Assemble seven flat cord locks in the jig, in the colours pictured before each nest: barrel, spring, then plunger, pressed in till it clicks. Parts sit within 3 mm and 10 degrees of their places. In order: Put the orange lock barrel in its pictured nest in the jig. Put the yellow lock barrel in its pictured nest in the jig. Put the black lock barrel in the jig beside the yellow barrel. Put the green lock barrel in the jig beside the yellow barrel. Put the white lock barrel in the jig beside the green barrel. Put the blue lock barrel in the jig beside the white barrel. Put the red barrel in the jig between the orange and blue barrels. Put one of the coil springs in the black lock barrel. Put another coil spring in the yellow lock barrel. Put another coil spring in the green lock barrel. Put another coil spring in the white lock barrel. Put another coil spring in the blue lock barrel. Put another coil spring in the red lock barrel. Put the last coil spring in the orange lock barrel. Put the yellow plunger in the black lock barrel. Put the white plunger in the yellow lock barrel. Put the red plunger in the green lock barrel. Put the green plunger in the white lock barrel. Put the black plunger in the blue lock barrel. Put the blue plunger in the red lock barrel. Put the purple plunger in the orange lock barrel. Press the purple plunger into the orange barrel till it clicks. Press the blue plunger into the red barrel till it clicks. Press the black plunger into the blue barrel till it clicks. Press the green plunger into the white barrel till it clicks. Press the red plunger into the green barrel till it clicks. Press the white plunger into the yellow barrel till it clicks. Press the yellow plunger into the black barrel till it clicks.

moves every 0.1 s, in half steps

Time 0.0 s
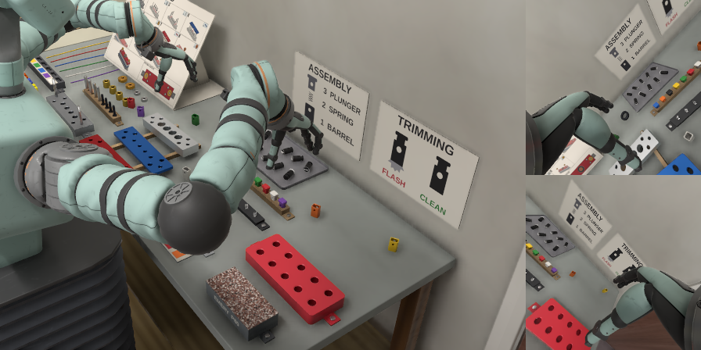C537 R518659477500600500581500559081t513490603i518589604m503590605e483624391 L453675574500600500419500441081t513510603i518411604m503410605e380647610

R497496500 L497498500
B498496503
B492486509
B485474517
B480463524
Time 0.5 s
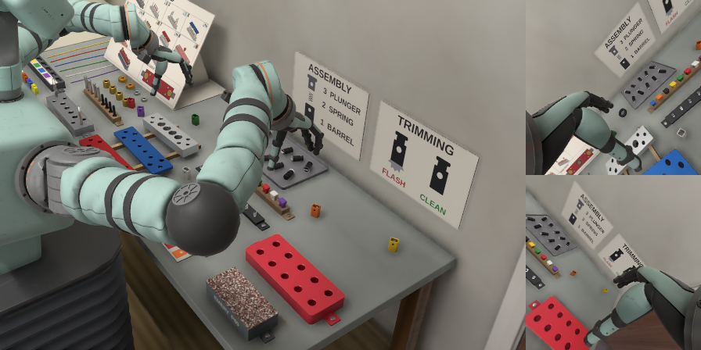C537 R519659475500600499578500562081t513490603i518589604m503590605e485623387 L450675569500600499422499438081t513510603i518411604m503410605e377646603

B476455529
B474450532
R502500499 L502498499 B474451532
B477456529
B481465524
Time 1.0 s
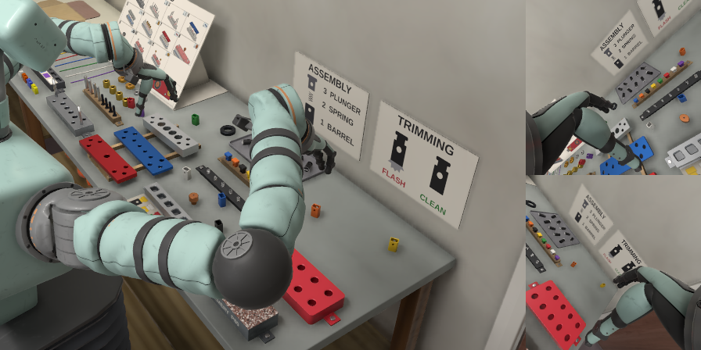C537 R524659460499600500571500571081t513490603i518589604m503590605e501624372 L445674546500600500429500429081t513510603i518411604m503410605e368647573

B487476516
B494489507
hold
hold
hold
